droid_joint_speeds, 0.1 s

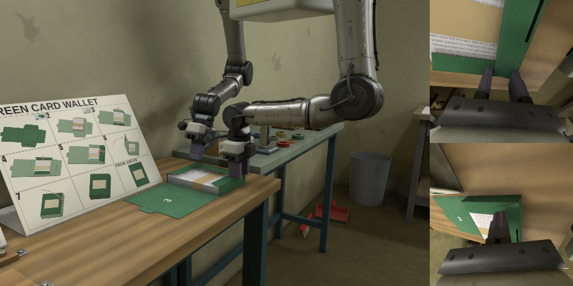R joints -27 19 -30 112 -3 -59 103, 210 -143 65, 31 13 -94, -86 -38 -34, 0. L joints -2 17 -68 99 8 -83 1, 147 12 44, -6 -3 -100, -92 -40 6, 33. Torso joints 636. Base. Camera 737 812 363, -52 -82 -23, -85 53 1

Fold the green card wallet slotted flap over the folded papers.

[-0.41, 0.04, 0.12, -0.12, -0.39, 1.03, 0.17, 1.00, 0.00, 0.00, 0.00, 0.00, 0.00, 0.00, 0.00, 0.65, -0.001, 0.000, 0.000, 0.00]
